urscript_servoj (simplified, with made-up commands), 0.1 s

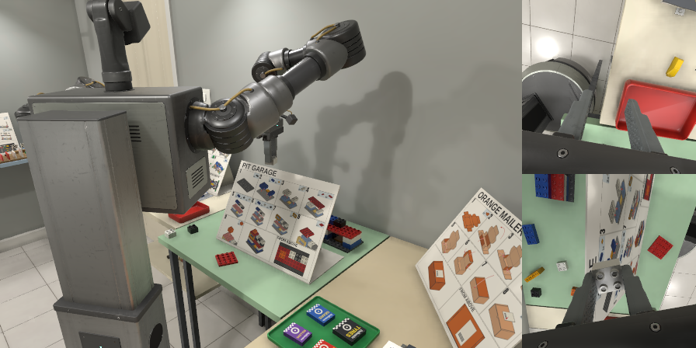R joints 128 45 -116 136 -72 20 101, 390 -287 316, 0 0 -100, -98 22 0, 31. L joints 99 23 -126 105 -57 0 45, 493 204 107, 0 0 -100, 83 -56 0, 41. Torso joints 781. Base. Camera -718 -524 652, 92 23 -33, 23 -97 -4
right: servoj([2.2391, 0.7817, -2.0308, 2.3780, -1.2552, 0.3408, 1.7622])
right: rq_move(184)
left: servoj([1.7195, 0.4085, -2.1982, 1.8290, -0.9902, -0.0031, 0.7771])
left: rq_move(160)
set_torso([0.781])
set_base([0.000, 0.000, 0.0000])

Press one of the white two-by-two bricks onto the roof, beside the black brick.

right: servoj([2.3297, 0.9373, -2.1570, 2.3438, -1.3121, 0.3398, 1.6241])
right: rq_move(255)
left: servoj([1.7184, 0.4075, -2.1986, 1.8273, -0.9899, -0.0034, 0.7765])
set_base([0.000, 0.000, 0.0002])
